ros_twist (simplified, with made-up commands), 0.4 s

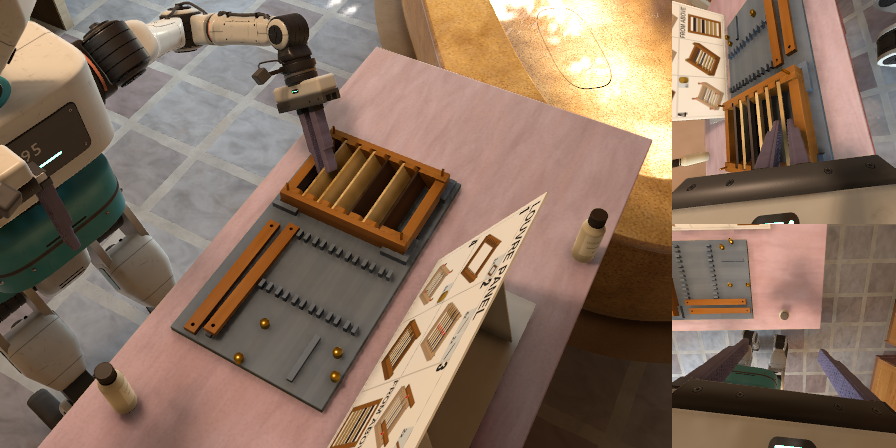R 349 -130 332, 0 0 -100, 0 -100 0, 128. L 346 429 44, 58 -32 -75, -81 -14 -57, 13. Base. Camera 957 -227 1023, -41 45 -79, 77 64 -3

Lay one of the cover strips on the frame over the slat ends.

right_twist: {linear: {x: 0.000, y: 0.000, z: 0.000}, angular: {x: 0.00, y: 0.00, z: 0.00}}
right_gripper: {position: 0.128}
left_twist: {linear: {x: -0.056, y: -0.013, z: 0.083}, angular: {x: 0.01, y: 0.01, z: 0.00}}
left_gripper: {position: 0.013}
cmd_vel: {linear: {x: 0.000, y: 0.000}, angular: {z: 0.000}}
